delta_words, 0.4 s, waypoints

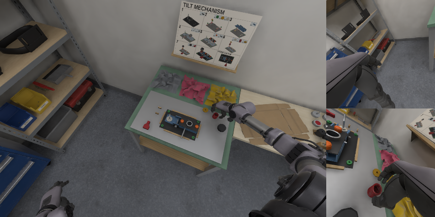R 363 841 443, 0 100 0, -58 0 81, 46, tips 15 16 124, 23 77 125, 5 78 125, -11 40 66, -27 38 59. L -447 779 -23, 0 100 0, 58 0 -81, 96, tips 15 12 123, 26 -105 124, 5 -106 125, -16 -106 122, -40 -102 103. Base. Head -36 60. Camera 1668, 0 87 50, 100 0 0

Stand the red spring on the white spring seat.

R left 3 down 14 tipaway 0 open 1t500500500i500500500m500499500r500500501l500500501 L right 0 B500500500 E500500
